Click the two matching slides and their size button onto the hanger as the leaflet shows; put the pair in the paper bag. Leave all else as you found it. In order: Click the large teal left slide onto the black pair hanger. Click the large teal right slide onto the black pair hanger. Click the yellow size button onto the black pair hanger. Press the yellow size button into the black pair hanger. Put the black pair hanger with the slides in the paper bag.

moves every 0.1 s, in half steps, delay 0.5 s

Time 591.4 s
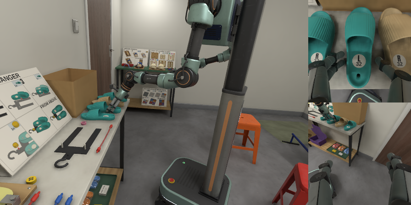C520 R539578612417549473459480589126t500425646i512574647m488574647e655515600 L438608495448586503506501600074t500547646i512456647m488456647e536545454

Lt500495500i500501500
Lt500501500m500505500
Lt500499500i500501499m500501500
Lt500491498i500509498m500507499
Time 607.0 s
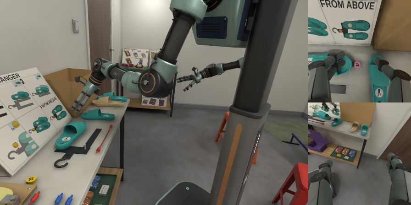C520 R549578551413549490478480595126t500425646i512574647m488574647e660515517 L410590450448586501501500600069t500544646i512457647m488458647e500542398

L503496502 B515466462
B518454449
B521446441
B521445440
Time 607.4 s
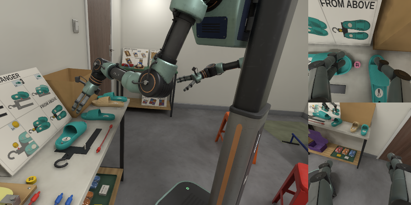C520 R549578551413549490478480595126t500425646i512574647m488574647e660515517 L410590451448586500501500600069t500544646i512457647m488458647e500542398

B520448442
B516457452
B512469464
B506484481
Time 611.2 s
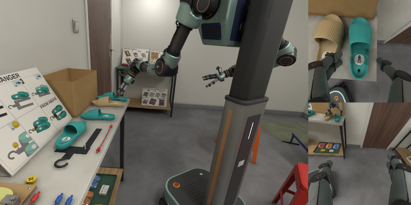C520 R603578590414549516507480598126t500425646i512574647m488574647e699515525 L441600545449586499499501600081t500549646i512452647m488451647e513539479

L500504500t500497500i500505500m500505500
Lt500496500i500505500
Lt500495500i500505500
Lt500495500i500505500
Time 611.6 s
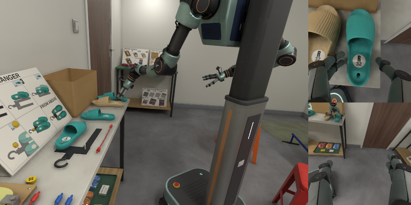C520 R603578590414549516507480598126t500425646i512574647m488574647e699515525 L440607545449586499498501600074t500548646i512457647m488455647e512538481

Lt500495500i500501500m500505500
Lt500501500
Lt500496499i500504499m500504500
Lt500486497i500512498m500511499
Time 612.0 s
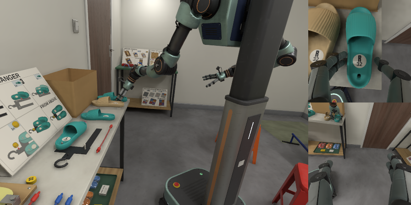C520 R604578590414549516507480598126t500425646i512574647m488574647e699515525 L440608545448586498498501600066t500543646i512463647m488457647e512538481

Lt500477495i500518496m500518498
Lt500476494i500520495m500520497
Lt500476494i500526494m500515498
Lt500476494i500527494m500514498
Li500527494m500514498
L502494497
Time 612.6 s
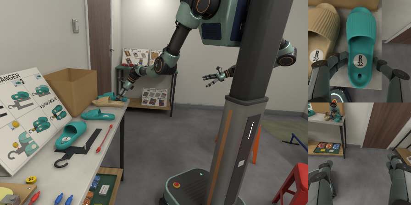C520 R603578590414549516507480598126t500425646i512574647m488574647e699516525 L440608545448586498498501600060t500538645i512465646m488458646e512538482

L504482498
L508460498
L514440499
L523426497500502500500
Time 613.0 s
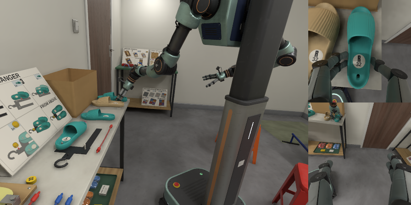C520 R603578590414549516507480598126t500425646i512574647m488574647e699516525 L440608545448586498498501600048t500532645i512467646m488466646e512538482

L528426493500506500500
L526444488500516500500t500477493i500525493m500512498
L519464484500526500500
L512484477500532500500
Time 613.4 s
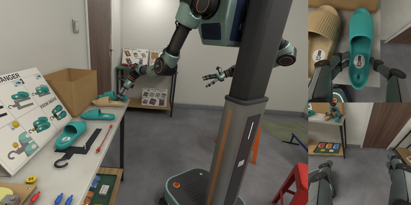C520 R603578590414549516507480598126t500425646i512574647m488574647e699515525 L441605545449586499498500600042t500530645i512471647m488470645e513539480

L508494475500536500500
L508498475500538500500
L508498475500540500500
L508498475500538500500
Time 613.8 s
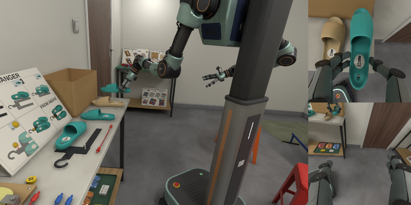C520 R603578590414549516507480598126t500425646i512574647m488574647e699515525 L446591544449586502504500600040t500529645i512472647m488471645e517541475

L507500474500538500500
L507498474500540500500
L507498476501540498500
L507498476501538498500
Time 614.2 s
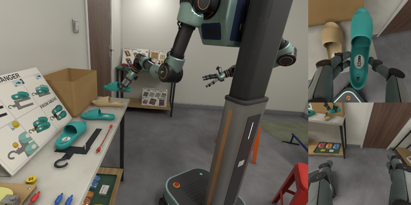C520 R603578590414549516507480598126t500425646i512574647m488574647e699515525 L448589540451586515529500596038t500528645i512473647m488472646e518544463

L508498475500538500500
L508498475502538501500
L508498475503540499500
L506498475501540498500
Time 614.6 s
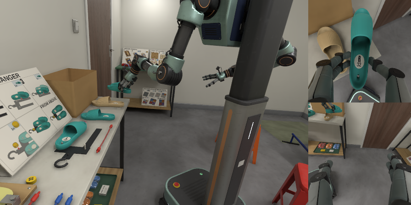C520 R603578590414549516507480598126t500425646i512574647m488574647e699516525 L450589535457586527555501584038t500528645i512473647m488472646e514543450

L506498475500538500500i500524491
L507498476500538500500
L507498476500540500500
L507498476501540498500
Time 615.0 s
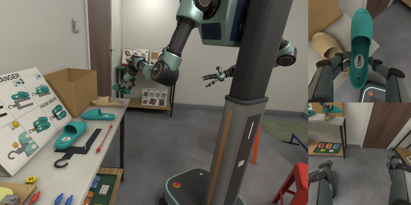C520 R603578590414549516507480598126t500425646i512574647m488574647e699516525 L452589531467586539576501565038t500528645i512473647m488472646e508540437

L508498475501538498500
L508498475500538500500
L506498478500538500500
L506498478501536498500
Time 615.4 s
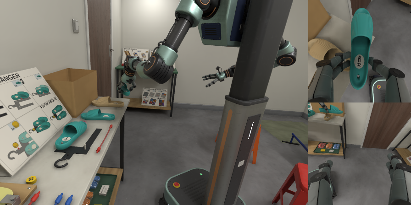C520 R603578590414549516507480598126t500425646i512574647m488574647e699516525 L454589526479586546591500541038t500528645i512473647m488472646e501533427

L507498481503532499500
L505498484502524501500
L504498490500516500500
hold
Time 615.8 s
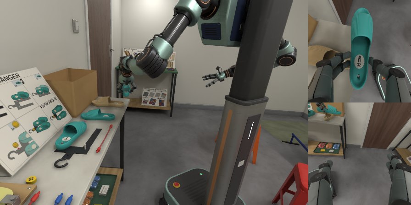C520 R603578590414549516507480598126t500425646i512574647m488574647e699516525 L456589521493586550599500513038t500528645i512473647m488472646e494526421

hold
hold
hold
hold
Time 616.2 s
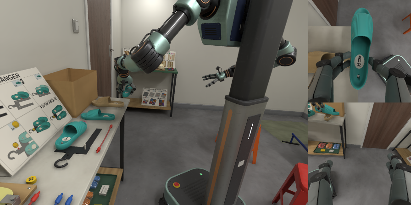C520 R603578590414549516507480598126t500425646i512574647m488574647e699516525 L457589518505586551600500490038t500528645i512473647m488472646e490522419

L503498499
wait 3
B499503504
B494511515
B488523531
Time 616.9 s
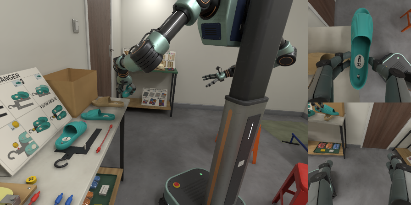C520 R603578590414549516507480598126t500425646i512574647m488574647e699516525 L457589517507586551599499487038t500528645i512473647m488472646e489522419

B482536547
B477545560
B473551568
B471552570
B472550569
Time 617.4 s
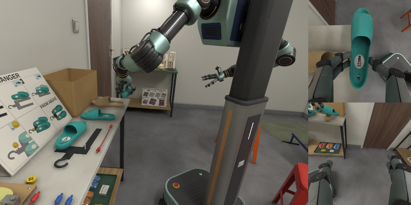C520 R601578590414549514505480598126t500425646i512574647m488574647e697516525 L456588515506586551599500489038t500528645i512473647m488472646e489522416

B474546564
B479538554
B485529540
B492517524
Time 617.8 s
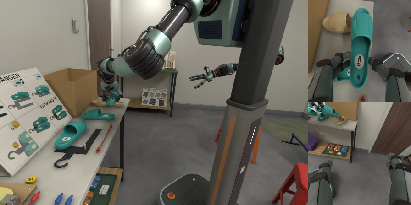C520 R570578571413549500489480597126t500425646i512574647m488574647e677515524 L440589473498586551600499505038t500528645i512473647m488472646e489521382

hold
hold
hold
Lt500480494i500525491
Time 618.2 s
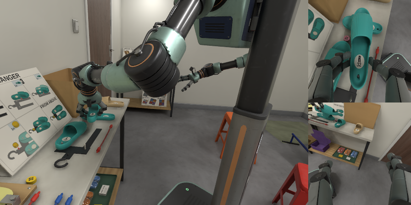C520 R542578544414549484471480594126t500425646i512574647m488574647e655516519 L432589424488586550597499524038t500528645i512473647m488472646e497522344

hold
hold
hold
hold
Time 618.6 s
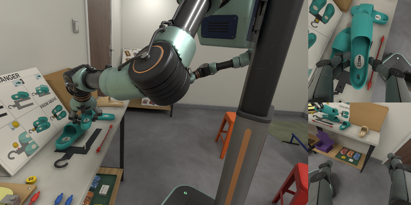C520 R536578539415549480467480592126t500425646i512574647m488574647e650516518 L431589414486586550596499528038t500528645i512473647m488472646e500522336

hold
L504498498500504500500
L506500494500510500500
L509500489500520500500
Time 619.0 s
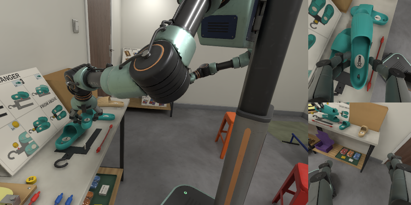C520 R536578539415549480467480592126t500425646i512574647m488574647e650516518 L431589414486586549596499528038t500528645i512473647m488473646e500522336

L512502488502528501500
L515502488502532501500
L515502488500532500500
L511500490500524500500
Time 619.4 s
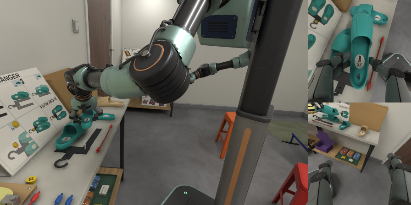C520 R536578539415549480467480592126t500425646i512574647m488574647e650516518 L431589414486586549596499528038t500528645i512473647m488473646e500522336

L509500494500514500500
hold
L504498498500502500500
L501498498
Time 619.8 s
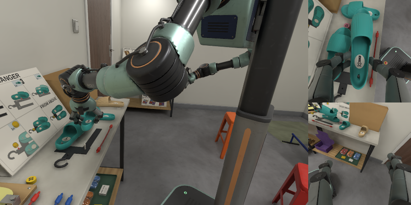C520 R536578539415549480467480592126t500425646i512574647m488574647e650516518 L434590412495586551600500509038t500528645i512473647m488473646e498520336

hold
hold
hold
hold
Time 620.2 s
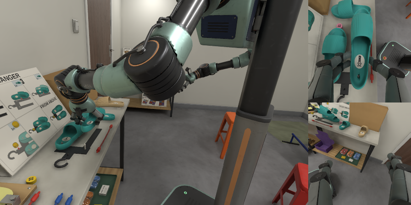C520 R536578539415549480467480592126t500425646i512574647m488574647e650516518 L435590411502586551600500497038t500528645i512473647m488473646e497520336

L500506493
L499516486
L499530476500498500500
L498540473500496500500
L498540480
L499532490t500479493i500525490m500509498
L500526496t500484496i500521493m500504500
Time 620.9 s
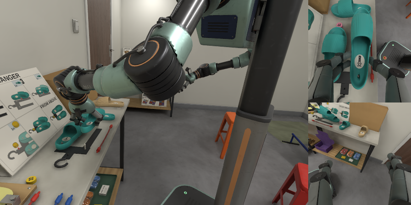C520 R536578539415549480467480592126t500425646i512574647m488574647e650516518 L435591410502586551600500497038t500528645i512473647m488473646e497520336

L501522498t500483495i500522492m500505499
L501522498t500479493i500524491m500508498
L501522498t500475492i500527491m500511498
L501524498
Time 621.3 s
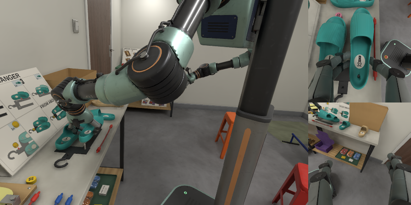C520 R536578539415549480467480592126t500425646i512574647m488574647e650516518 L434599405501586551600499499039t500529645i512473647m488473646e499522338

L502524501
L502520501i500528490
L504520498
L504524498
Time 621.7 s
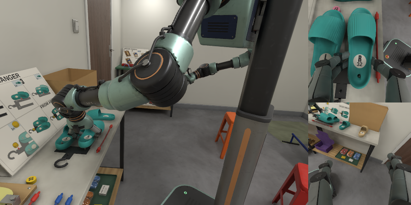C520 R536578539415549480467480592126t500425646i512574647m488574647e650516518 L434604405501586551600500499044t500532646i512471647m488470646e500526341

L504526498t500473491i500525494m500517496
hold
L502522497
L504512498
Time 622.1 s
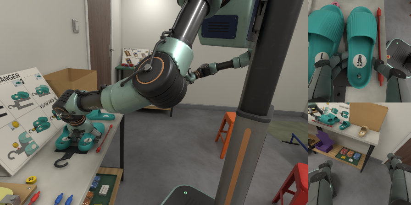C520 R536578539415549480467480592126t500425646i512574647m488574647e650516518 L434608405500586552600500499047t500533646i512469647m488469647e500528344

L504500498
L501490498
L503484499
L503484499500500500500
hold
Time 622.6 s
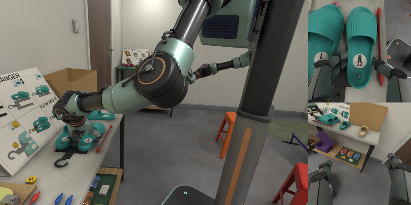C520 R537578539415548480467480592126t500425646i512574647m488574647e650516517 L434608405500585552600501499049t500534645i512469646m488468647e500528344

Li500528492m500521494
hold
hold
hold
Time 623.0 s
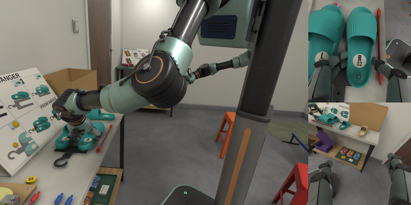C520 R536578539415549480467480592126t500425646i512574647m488574647e650516518 L434607405501586551600500499051t500534646i512467647m488466647e500527342

hold
L503506499t500484497i500516497m500511498
L503514499t500499500i500501500m500501500
L503512499t500501500i500499500m500499500
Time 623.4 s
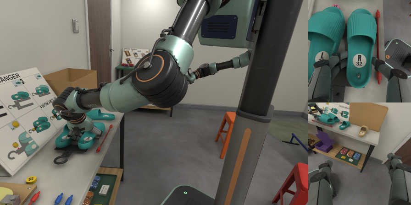C520 R536578539415549480467480592126t500425646i512574647m488574647e650516518 L434606405501586551600500499052t500535646i512466648m488465647e500527342

Lt500502500i500498500m500497500
Lt500502500i500497500m500496500
Lt500506500i500492500m500492500
Li500492499m500495500
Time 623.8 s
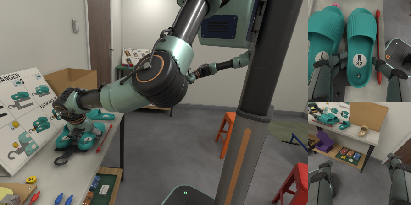C520 R536578539415549480467480592126t500425646i512574647m488574647e650516518 L434607405501586552600500499054t500537646i512465648m488465647e500527342

L500498500t500503500i500496499
L500494500
L501486498i500501500
L501470494i500501500
L500450488
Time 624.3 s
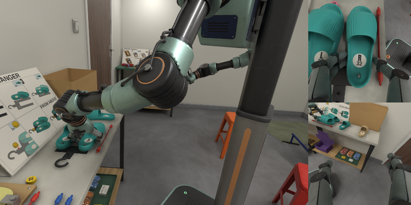C520 R536578539415549480467480592126t500425646i512574647m488574647e650516518 L434608405500586552600500499063t500541646i512461648m488460647e501528343

L497438482497500501500
L493436470494502501500
L484446453489506503500
L473466437482508503500
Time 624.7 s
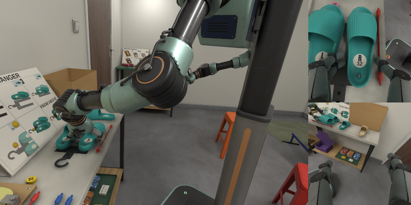C520 R536578539415549480467480592126t500425646i512574647m488574647e650516518 L434607405501586551600500499070t500544646i512457647m488458647e500527343

L464484424477510503500
L458496416474510505500
L457504410471512506500
L457510410471512506500
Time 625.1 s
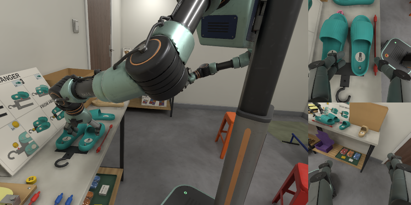C520 R536578539415549480467480592126t500425646i512574647m488574647e650516518 L433595401500587549600501498069t500544646i512457647m488458647e497518333

L458518411472512507500
L459524414472512507500
L463526419474510505500
L467522428475508506500
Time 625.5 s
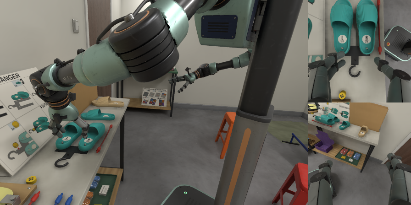C520 R536578539415549480467480592126t500425646i512574647m488574647e650516518 L426591386501593536600503492069t500544646i512457647m488458647e491509329

L475518445481508505500
L484512465486506503500
L493506481492502502500
L498500492
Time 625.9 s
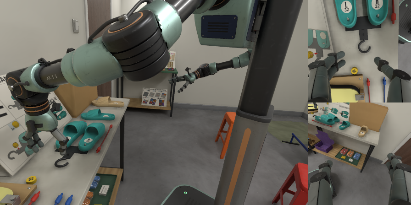C520 R536578539415549480467480592126t500425646i512574647m488574647e650516518 L418594369499598519598504483069t500544646i512457647m488458647e488510333

hold
hold
hold
hold
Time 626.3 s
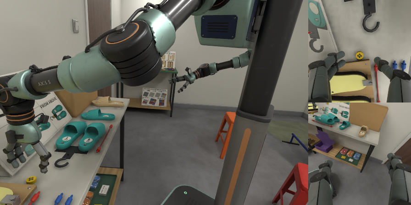C520 R536578539415549480467480592126t500425646i512574647m488574647e650516518 L411599354497600503597504476069t500544646i512457647m488458647e486514338

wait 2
L503500499t500495500i500505500m500505500
L501504498
L501510498i500505500
L503514499t500495500i500505500m500505500
L503520499t500495500i500505500m500505500
L501524498t500495500i500505500m500505500
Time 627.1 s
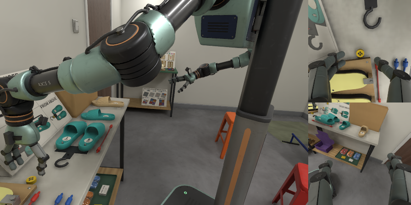C520 R536578539415549480467480592126t500425646i512574647m488574647e650516518 L410600353496600501597504476069t500544646i512457647m488458647e486514338

L501526498t500494500i500505500m500506500
L503524499t500494500i500505500m500506500
L501520498t500494499i500506499m500506499
L503516499t500494499i500506499m500506499
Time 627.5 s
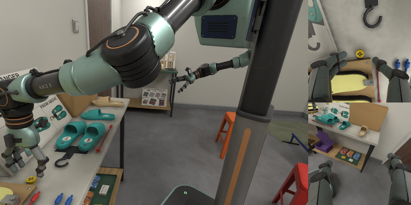C520 R536578539415549480467480592126t500425646i512574647m488574647e650516518 L410602353497600501597504476059t500539646i512462647m488463647e486515339

L503510499t500494500i500505500m500506500
L501504498t500495500i500504500m500505500
L501504498t500495500i500504500m500505500
Lt500495500i500505500m500505500
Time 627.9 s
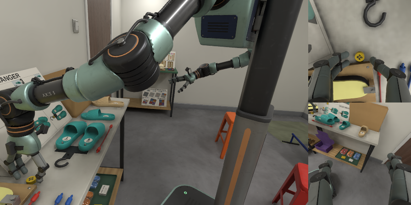C520 R536578539415549480467480592126t500425646i512574647m488574647e650516518 L410607353497600501597504476046t500532646i512468647m488469647e485518343

Lt500495500i500505500m500505500
Lt500495500i500505500m500505500
Lt500494500i500505500m500505500
Li500505500m500505500
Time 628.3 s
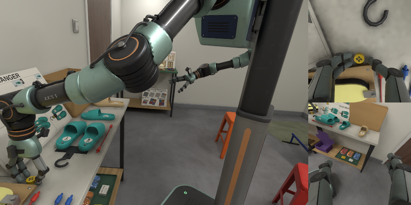C520 R536578539415549480467480592126t500425646i512574647m488574647e650516518 L410609353497600501597504476034t500526646i512474647m488476647e485520345

Lt500494500i500505500m500505500
Lt500499500i500505500m500505500
Lt500496498i500502499m500502499
Lt500489496i500506497m500506497
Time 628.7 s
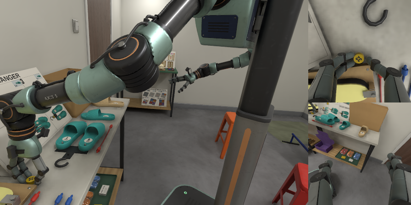C520 R536578539415549480467480592126t500425646i512574647m488574647e650516517 L411609353497600501597503476027t500524646i512479646m488481647e485520345

Lt500483494i500509496m500510496
Lt500482493i500511496m500511495
hold
Lt500484494
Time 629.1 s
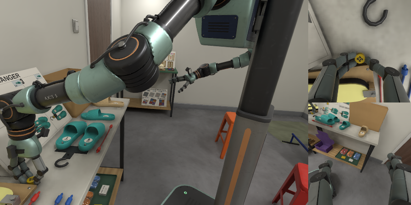C520 R536578539415549480467480592126t500425646i512574647m488574647e650516517 L411609353497600501597503476019t500521646i512484647m488486647e485520345

L500502500
L500496500
L502488501
L506476506500498500500
L510466518500494500500
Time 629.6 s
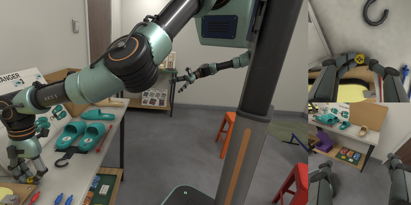C520 R536578539415549480467480592126t500425646i512574647m488574647e650516518 L410610353497600501597503476016t500519645i512484646m488487646e485520345

L519468538500486500500
L527478559500480500500
L533490576500474500500
L538498587500470500500
